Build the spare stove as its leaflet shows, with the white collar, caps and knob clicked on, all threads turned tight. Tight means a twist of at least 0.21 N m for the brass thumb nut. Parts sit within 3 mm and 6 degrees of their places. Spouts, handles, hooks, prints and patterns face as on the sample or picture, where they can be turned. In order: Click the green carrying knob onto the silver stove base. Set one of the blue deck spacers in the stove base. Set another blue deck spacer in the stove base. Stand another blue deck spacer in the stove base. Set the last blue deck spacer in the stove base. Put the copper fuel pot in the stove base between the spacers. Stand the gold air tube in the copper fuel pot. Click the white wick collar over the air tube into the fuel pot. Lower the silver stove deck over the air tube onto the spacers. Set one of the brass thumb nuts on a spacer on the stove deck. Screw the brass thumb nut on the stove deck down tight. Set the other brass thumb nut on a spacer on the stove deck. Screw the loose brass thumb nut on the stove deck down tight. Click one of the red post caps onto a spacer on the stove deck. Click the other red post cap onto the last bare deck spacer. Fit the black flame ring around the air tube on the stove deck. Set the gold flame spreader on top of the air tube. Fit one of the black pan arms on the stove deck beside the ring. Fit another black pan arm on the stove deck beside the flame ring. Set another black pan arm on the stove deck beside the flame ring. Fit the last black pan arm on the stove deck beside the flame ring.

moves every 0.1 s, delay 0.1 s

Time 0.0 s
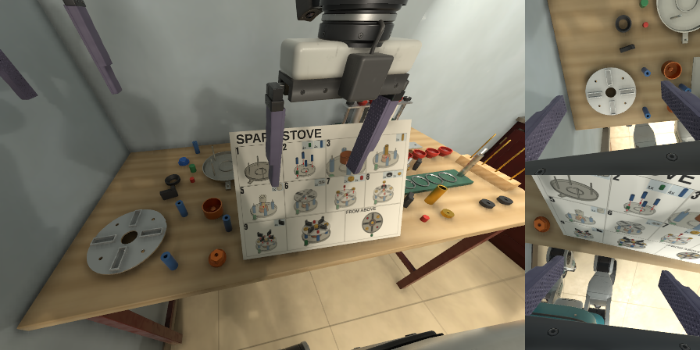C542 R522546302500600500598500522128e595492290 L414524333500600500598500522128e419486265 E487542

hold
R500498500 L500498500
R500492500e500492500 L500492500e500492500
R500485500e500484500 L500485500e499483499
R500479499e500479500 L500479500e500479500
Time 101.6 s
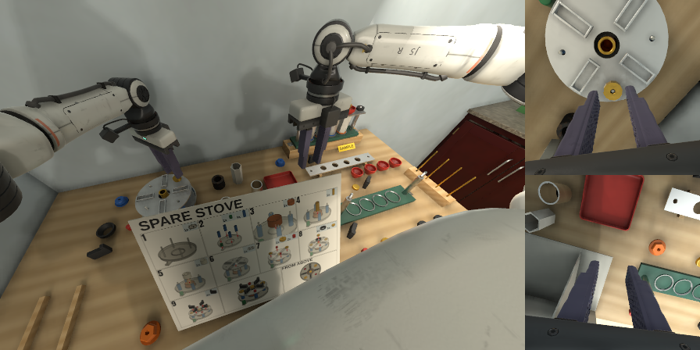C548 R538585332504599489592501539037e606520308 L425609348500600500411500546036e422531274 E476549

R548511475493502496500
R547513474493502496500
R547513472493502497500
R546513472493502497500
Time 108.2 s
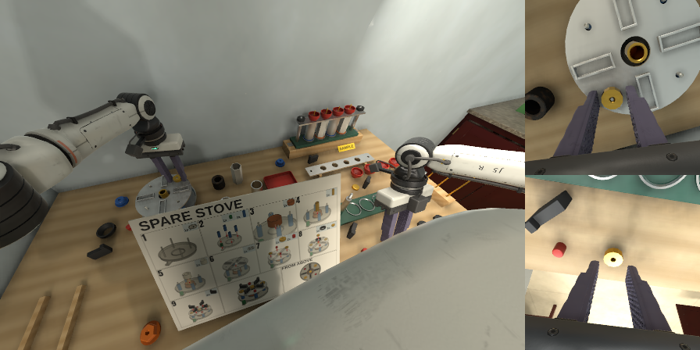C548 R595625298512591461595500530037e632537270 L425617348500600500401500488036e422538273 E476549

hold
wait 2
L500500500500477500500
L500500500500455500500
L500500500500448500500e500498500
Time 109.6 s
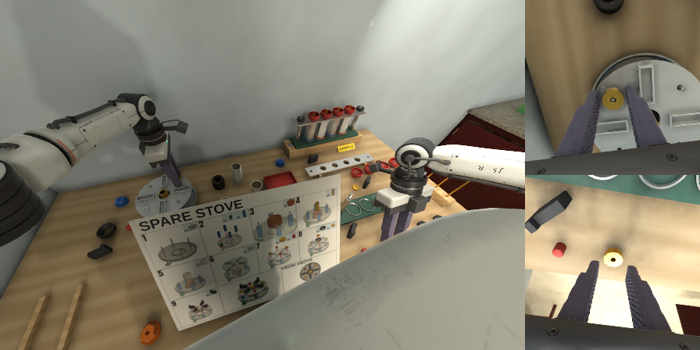C548 R595626298512591461595500530037e632537270 L425617348500600500551500414036e421538273 E476549

L500500500500447499500
L500499501500446500500
L500500500500446500500
L500501500500447500500
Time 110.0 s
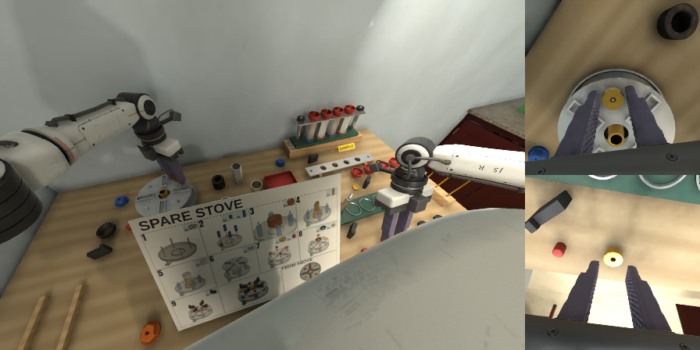C548 R595625298512591461595500530037e632537270 L426616348500600500598500478036e422537273 E476549

L499500500500447499500e501496501
L500500499500447499500
L500499500500447500500
L501500500500446500500
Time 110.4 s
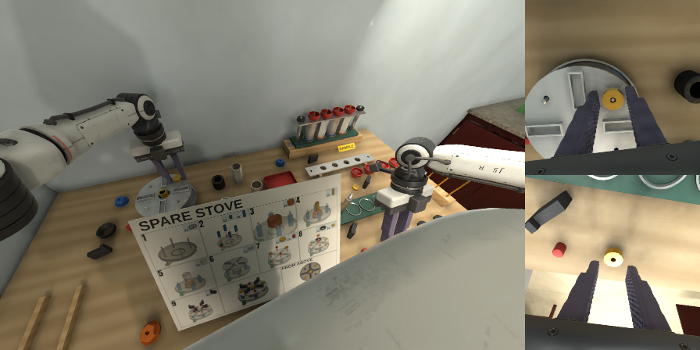C548 R595625298512591461595500530037e632537270 L425616348500600500583500556036e422536274 E476549

L500500500500446500500
L500501500500447500500
L500500500500447499500e502498502
L500500500500447499500
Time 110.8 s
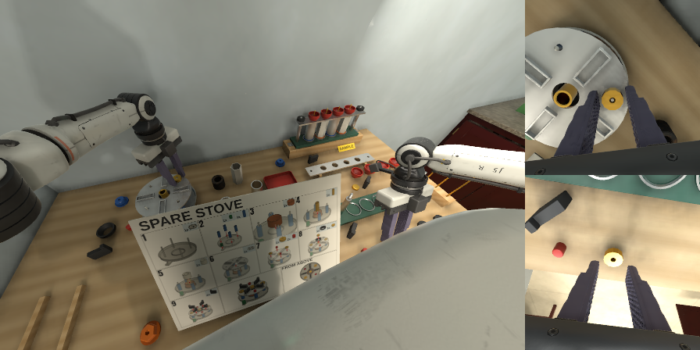C548 R595626298512591461595500530037e632537270 L425617348500600500516500599036e423536274 E476549

L500500500500446500500
L500501500500446500500
L500500500500447500500
L500500500500447500500e501497501
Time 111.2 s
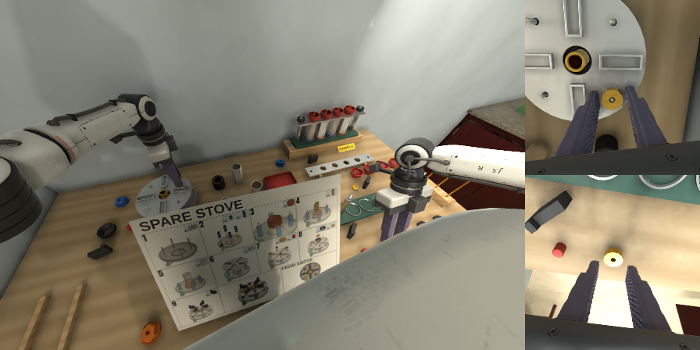C548 R595626298512591461595500530037e632537270 L425617348500600500439500579036e423536274 E476549

L500500500500450500464
L500499500500467500500
R499500500 L500499500500486500500
hold
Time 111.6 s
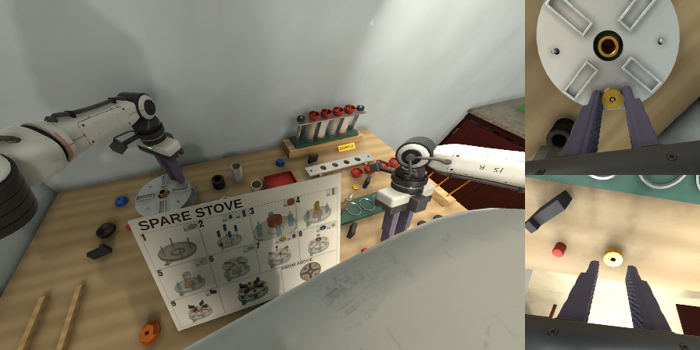C548 R595625298512591461595500530037e632537270 L425616348500600500408500539027e423535274 E476549

hold
L500500500500500500500
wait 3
L500500500500523500500
L500500500500545500500
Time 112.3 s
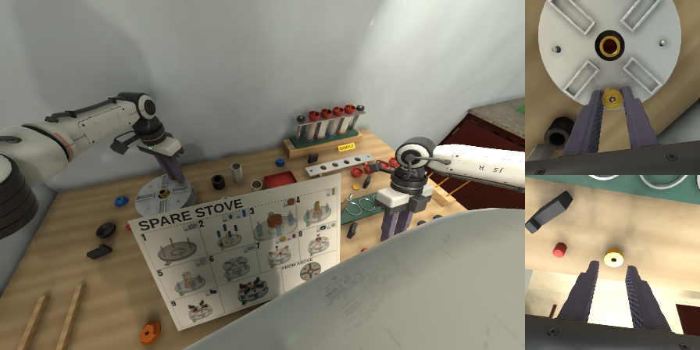C548 R595625298512591461595500530037e632537270 L425616348500600500414500551026e423535274 E476549

L500500500500553500500e501499501
L500500500500553500500
L500500500500553500500
L500500500500554500500
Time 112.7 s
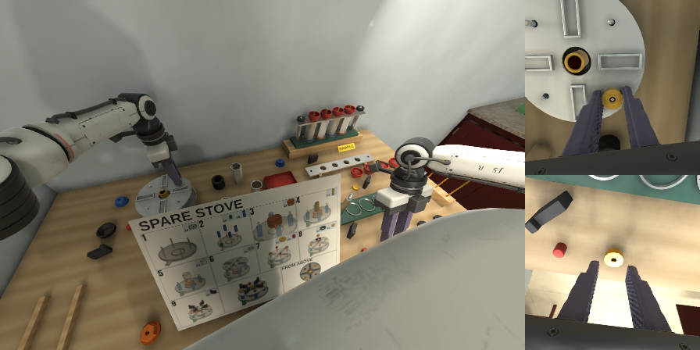C548 R595626298512591461595500530037e632537270 L425617348500600500478500597026e423536274 E476549

L500500500500554500500
L500500500500553500500
L500500500500553500500e501500501
L500500500500554500500
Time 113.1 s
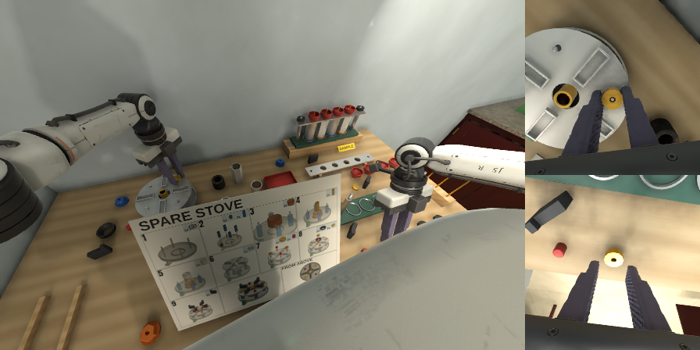C548 R595626298512591461595500530037e632537270 L425617348500600500556500583026e422537274 E476549

L500500500500554500500
L500500501500553500500
L500500501500553500500e502500500
L500500501500554500500
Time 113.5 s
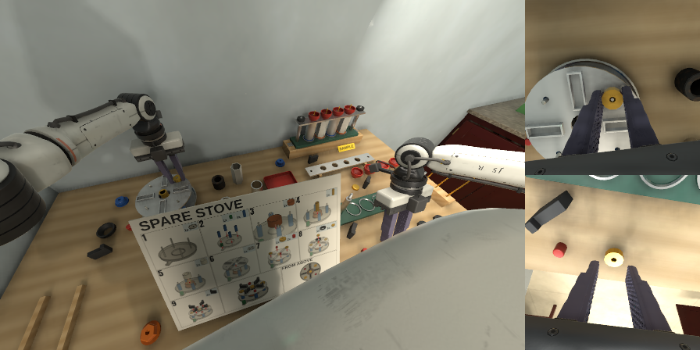C548 R595625298512591461595500530037e632537270 L425617348500600500599500516026e423537274 E476549

L500500501500554500500
L500500501501553500500
L500500501501553500500e497498500
L500500501500554500500
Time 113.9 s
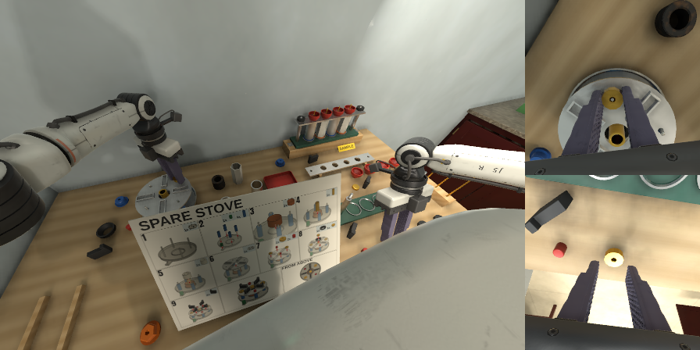C548 R595625298512591461595500530037e632537270 L425616348500600500579500439026e422537274 E476549

L500500501500554500500
L500500501500554500500
L500500500500553500500
L500500500500553500500e498498498
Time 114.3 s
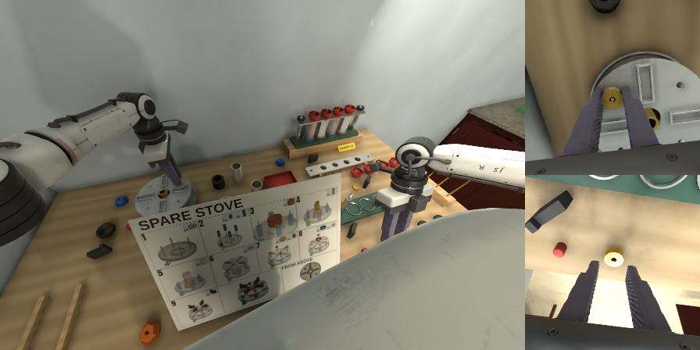C548 R595625298512591461595500530037e632537270 L425616348500600500509500400026e422538274 E476549

L500500500500554500500
L500500500500554500500
L500500500500553500500
L500500500500553500500e499499499
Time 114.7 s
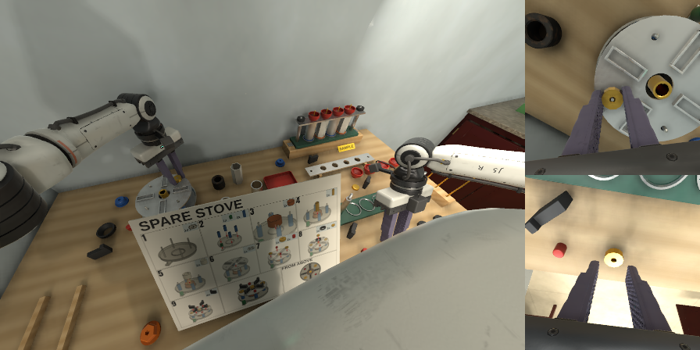C548 R595626298512591461595500530037e632537270 L425617348500600500434500425026e422538273 E476549

L500500500500554500500
L500500500500550500510
L500500500500533500500
L500500500500514500500
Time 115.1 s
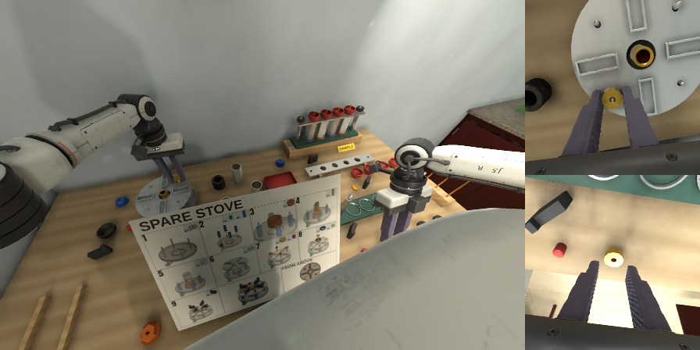C548 R595626298512591461595500530037e632537270 L425617348500600500401500484030e422539273 E476549

L500500500500504500500
hold
hold
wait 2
L500500500500477500500
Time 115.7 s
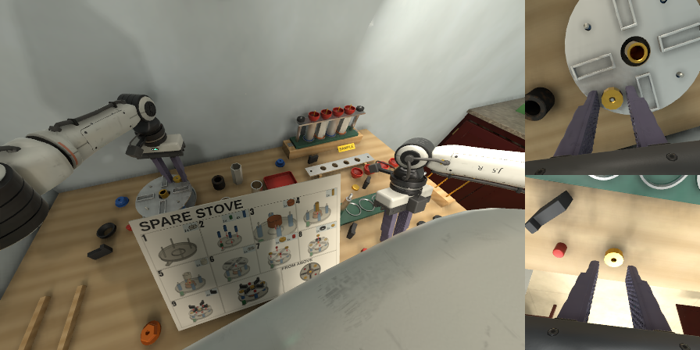C548 R595626298512591461595500530037e632537270 L425617348500600500401500488036e422539273 E476549

L500500500500455500500e501497501
L500500500500447500500
L500499500500446500500
L500500500500447499500
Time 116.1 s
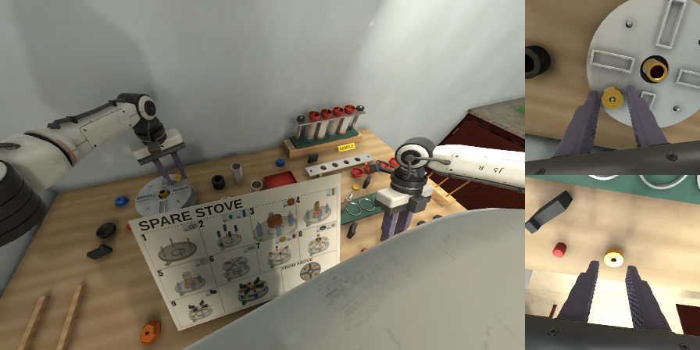C548 R595625298512591461595500530037e632537270 L425617348500600500436500423036e422538273 E476549

L500500500500447500500
L500500500500446500500e500496500
L501500500500447500500
L500500500500447500500
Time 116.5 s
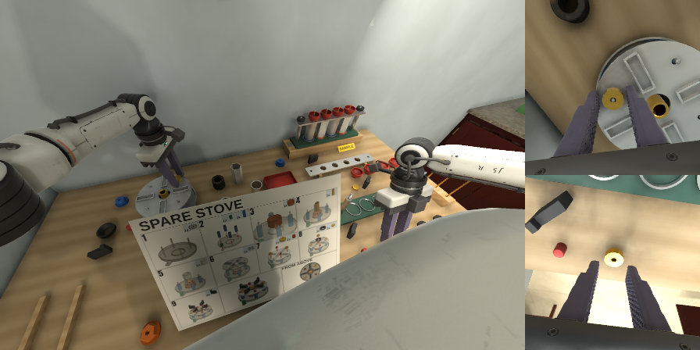C548 R595626298512591461595500530037e632537270 L425617348500600500512500401036e422538274 E476549

L500501499500446500500
L500500499500446500500
L500500500500447499500e501498502
L500500500500447499500
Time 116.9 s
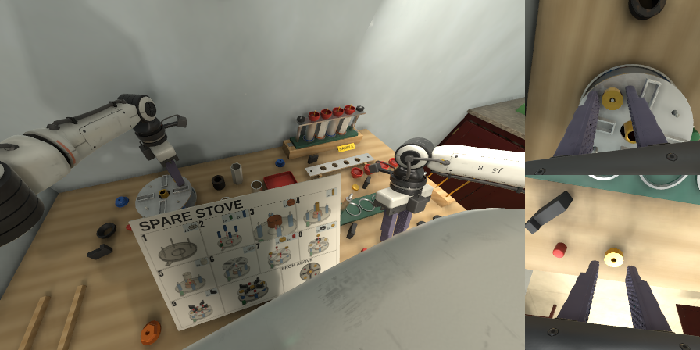C548 R595625298512591461595500530037e632537270 L426617348500600500580500441036e422537273 E476549

L499499500500447500500
L499500500499446500500
L500500500499446500500
L501500500500447500500e501497501
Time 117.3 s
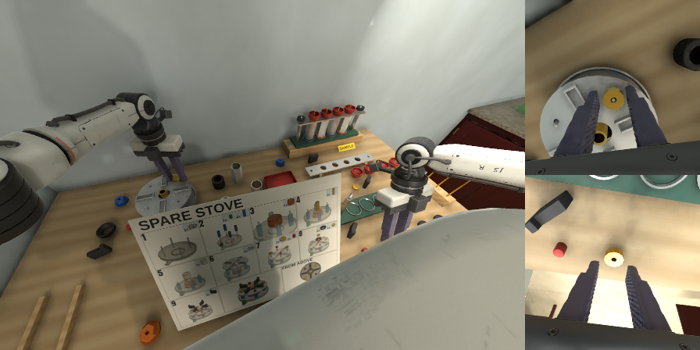C548 R595625298512591461595500530037e632537270 L425616348500600500598500518036e423537274 E476549

L500500500500447500500
L499500500500447500500
L501501500500447500500
L500500500500446500500e499497499
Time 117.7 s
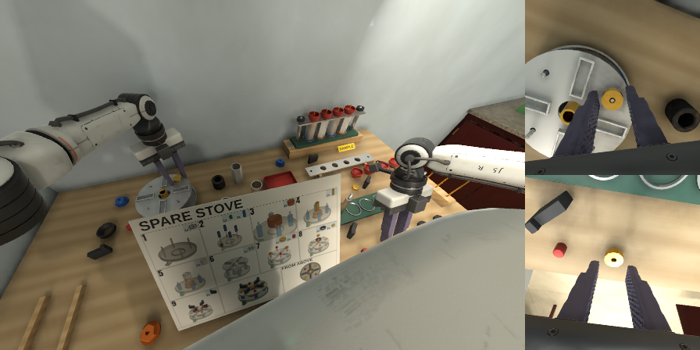C548 R595626298512591461595500530037e632537270 L425617348500600500554500584036e423537274 E476549

L500500499500446500500
L500499500500447500500
L500499500500447500500
L500500500500446500500e500497499
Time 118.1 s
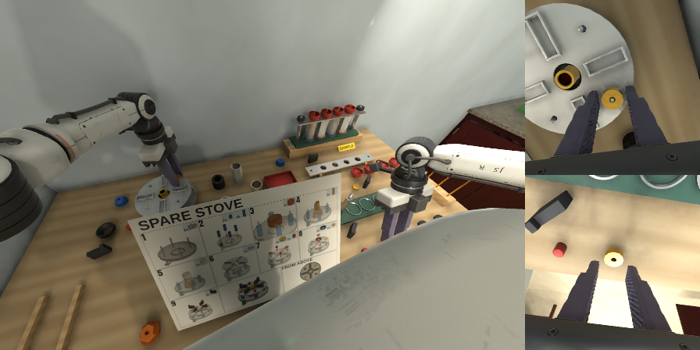C548 R595625298512591461595500530037e632537270 L425616348500600500476500597036e423536274 E476549

L500501500500446500500
L500500501501447500500
L500501500500450500464
L499499500500467500500
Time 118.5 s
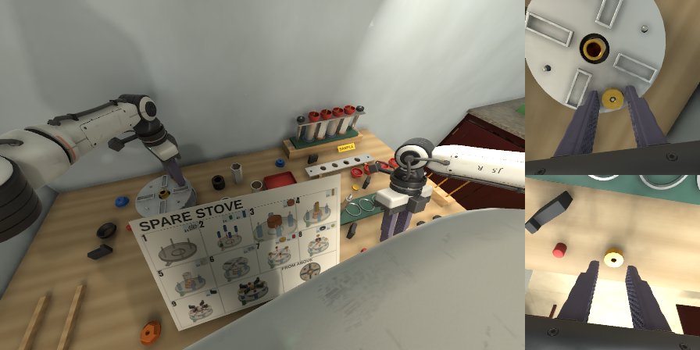C548 R595626298512591461595500530037e632537270 L425617348500600500413500550036e423536274 E476549

L500500500500486500500
hold
hold
hold
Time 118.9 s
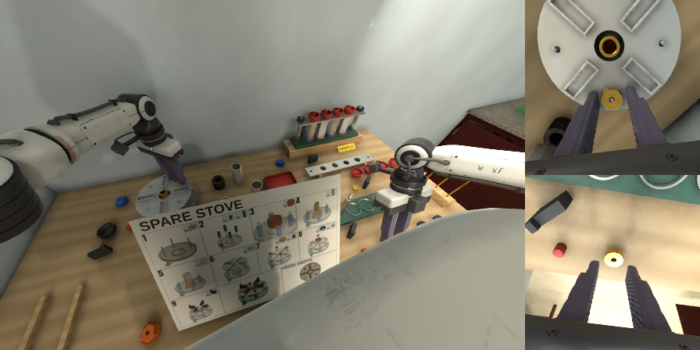C548 R595626298512591461595500530037e632537270 L425617348500600500408500539028e423536274 E476549

hold
L500500500
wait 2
L500500500500523500500e501496500
L500500500500545500500
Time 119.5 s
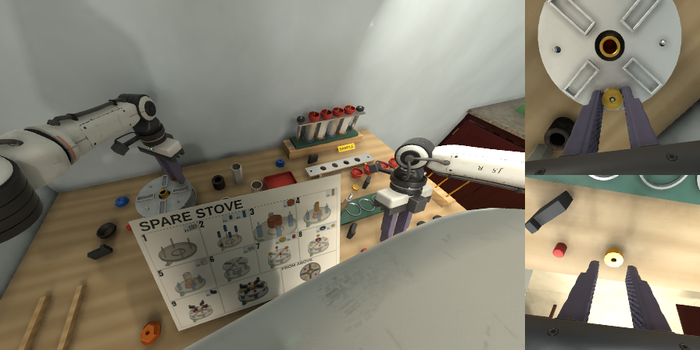C548 R595626298512591461595500530037e632537270 L425617348500600500414500552026e423536274 E476549

L500500500500553500500
L500500500500553500500
L500500500500553500500
L500500500500553500500
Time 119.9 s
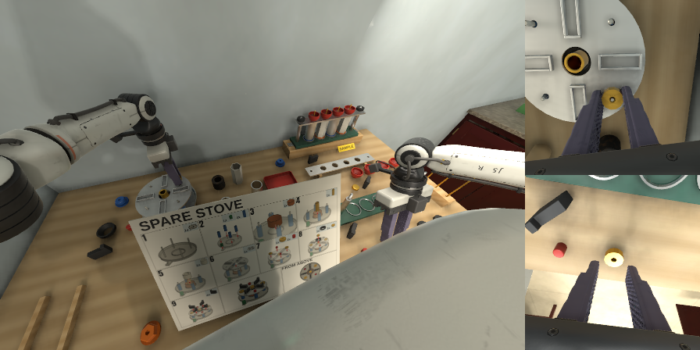C548 R595626298512591461595500530037e632537270 L425617348500600500478500598026e423536274 E476549

L500500500500554500500
L500500500500554500500e500499500
L500500500500553500500
L500500500500553500500
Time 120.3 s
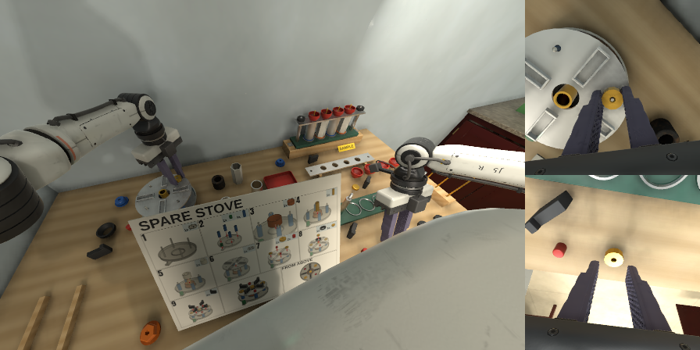C548 R595625298512591461595500530037e632537270 L425616348500600500556500583026e423536274 E476549

L500500500500554500500
L500500501500554500500e500499499
Re500499500 L500500501500553500500
L500500501500553500500
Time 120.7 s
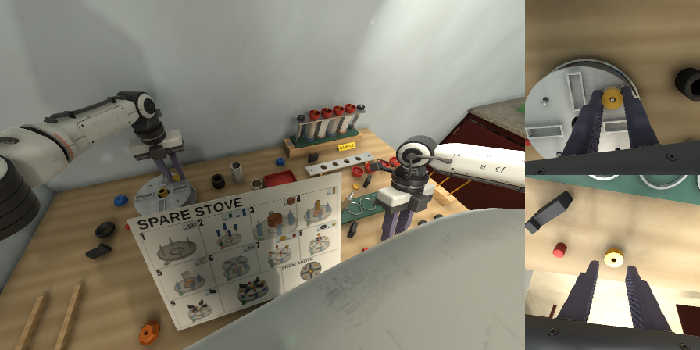C548 R595624298512591461595500530037e632537270 L425616348500600500599500516026e423536274 E476549

L500500501501554500500
L500500501501554500500
L500500501500553500500
L500500501500553500500
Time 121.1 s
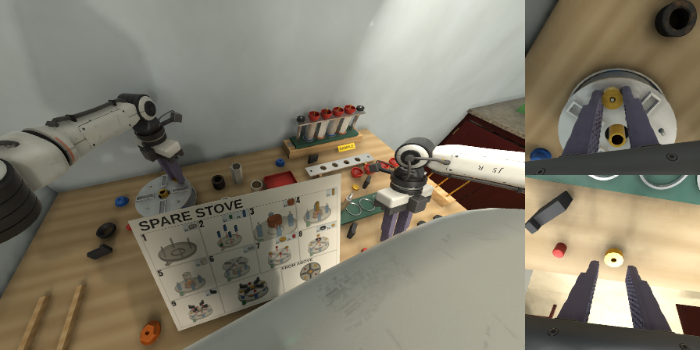C548 R595625298512591461595500530037e632537270 L425617348500600500579500439026e422537274 E476549

L500500501500554500500
L500500500500554500500
L500500500500553500500e500499501
L500500500500553500500
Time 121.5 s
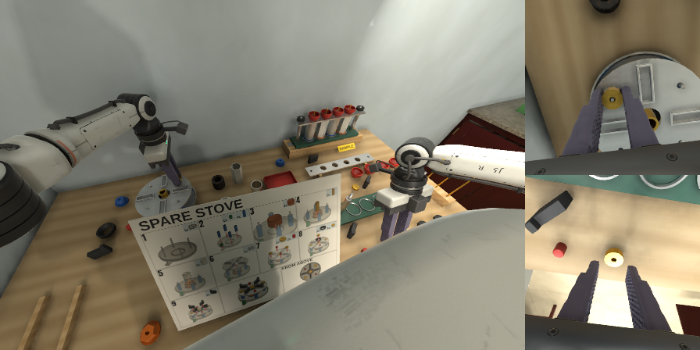C548 R595625298512591461595500530037e632537270 L425617348500600500509500400026e422538273 E476549

L500500500500554500500
L500500500500554500500
L500500500500553500500
L500500500500553500500e502498502
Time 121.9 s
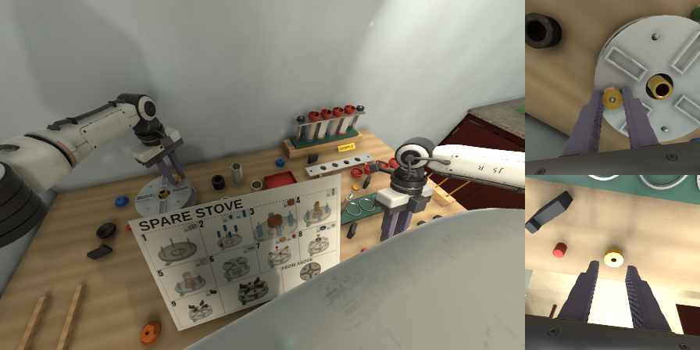C548 R595626298512591461595500530037e632537270 L425617348500600500434500425026e422539273 E476549

L500500500500554500500
L500500500500550500510
L500500500500533500500
L500500500500514500500
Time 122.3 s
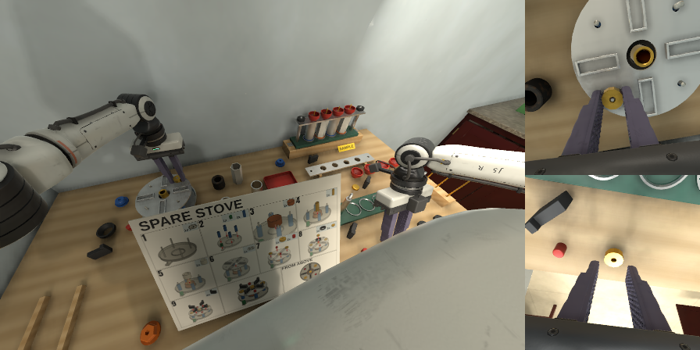C548 R595626298512591461595500530037e632537270 L425617348500600500401500484026e422538273 E476549

L500500500500504500500
hold
hold
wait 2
L500500500500477500500
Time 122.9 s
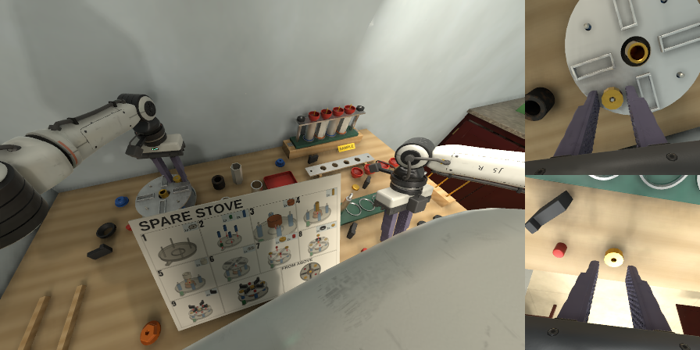C548 R595626298512591461595500530037e632537270 L425617348500600500401500488036e422539273 E476549

L500500500500454500500
L500500500500447500500e500498500
L500500500500447500500
L500500500500447500500
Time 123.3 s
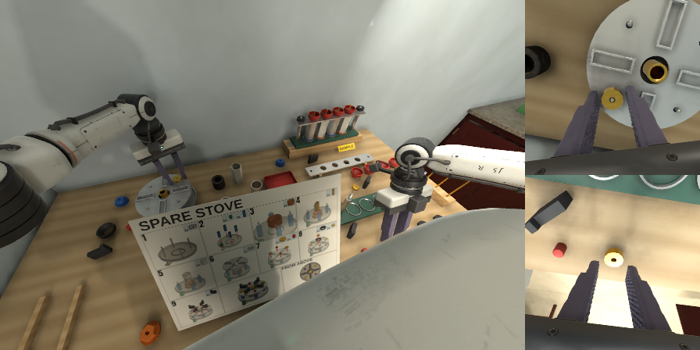C548 R595625298512591461595500530037e632537270 L425617348500600500436500423036e422538273 E476549

L500500500500447500500
L500500500500447500500e501497501
L500500500500446500500
L500499500500446500500
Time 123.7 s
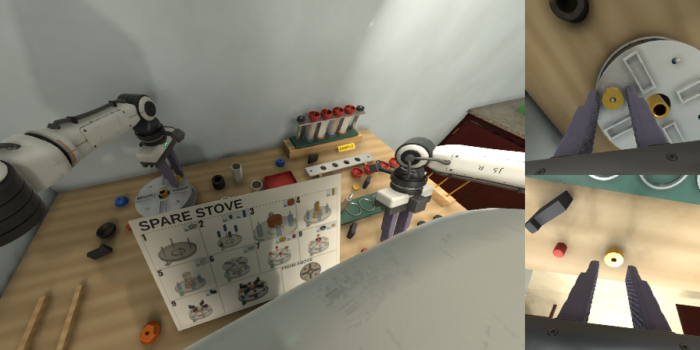C548 R595625298512591461595500530037e632537270 L425617348500600500512500401036e422538274 E476549

L500500499500447500500
L500500499500447500500
L500500500500446499500e501497501
L500500500500446499500
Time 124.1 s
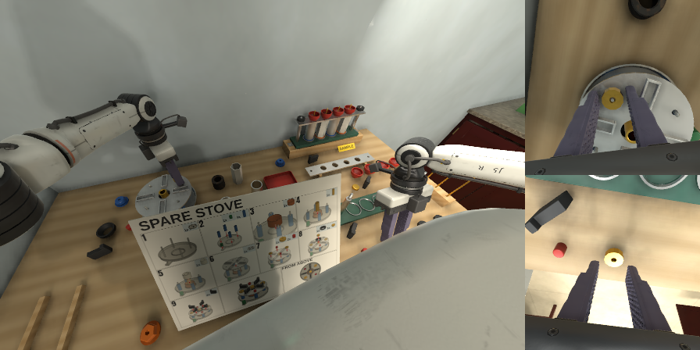C548 R595626298512591461595500530037e632537270 L425617348500600500581500441036e422537273 E476549

L500499501500447500500
L500500500500447500500
L500500500500447500500
L500500500500447500500e502499502
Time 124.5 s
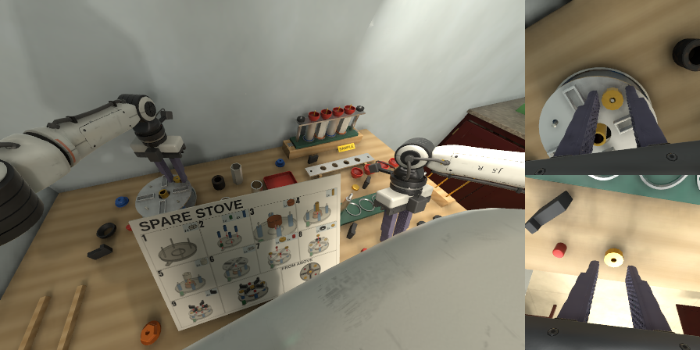C548 R595626298512591461595500530037e632537270 L425617348500600500598500518036e422538273 E476549

L500500500500446499500
L500500500500446499500
L500500500500447500500e502497501
L500501500500447500500
